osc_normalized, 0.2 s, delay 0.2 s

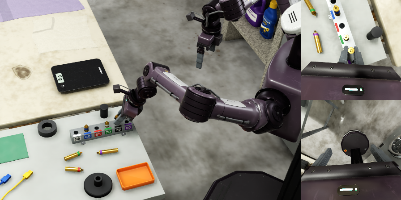R 374 46 273, 0 0 -100, 0 -100 0, 110. L 583 329 61, 44 21 -88, 42 -91 0, 15. Camera -92 1462 1450, 31 -65 -70, -87 -48 6

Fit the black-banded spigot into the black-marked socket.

[0.000, 0.000, 0.000, 0.000, 0.000, 0.000, -1.00, 0.000, 0.000, 0.000, 0.000, 0.000, 0.000, 0.45]
